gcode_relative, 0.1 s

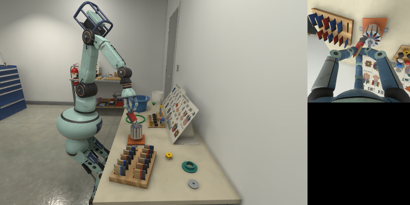R 328 -234 236, 18 -28 -94, 55 83 -14, 4, tips 0 -13 147, 7 5 144, -7 5 144. Base. Camera 407 -1137 612, 7 94 -33, 100 -6 5

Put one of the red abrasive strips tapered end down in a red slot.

G91 G1 X2.6 Y9.3 Z4.1 A-2.1 B4.5 C10.5 S0.6
